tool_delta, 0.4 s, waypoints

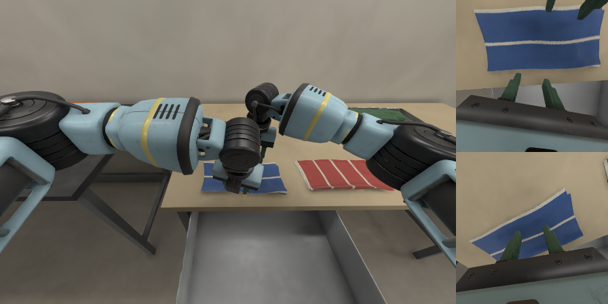R 88 379 374, -1 100 -6, 96 -1 -28, 44. L 23 375 252, 1 97 23, 96 6 -29, 44. Base. Head 0 43. Camera 1289, 0 68 73, 100 0 0

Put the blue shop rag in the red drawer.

R509460530499499467500 L509530523503508467500 E500501
